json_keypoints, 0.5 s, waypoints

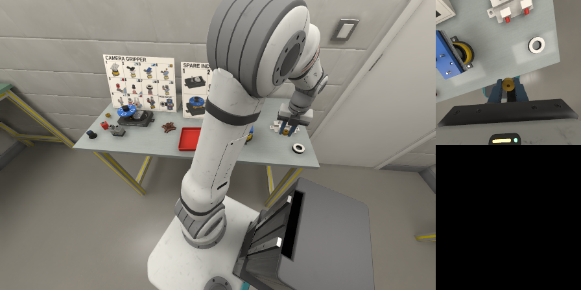R -88 -438 159, 0 0 -100, -99 -13 0, 25. Base. Head -62 52. Camera -41 83 632, 29 -54 -79, -88 -47 0
{"arm": {"points": [-88.2, -438.0, 279.2, -66.4, -435.5, 159.1, -110.6, -441.3, 159.3]}, "base": [0.0, 0.0, 0.000], "head": [-1.084, 0.906]}

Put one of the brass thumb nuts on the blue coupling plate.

{"arm": {"points": [-88.4, -438.4, 279.2, -78.6, -437.5, 159.2, -98.9, -440.2, 159.2]}, "base": [19.9, 0.0, 0.000]}
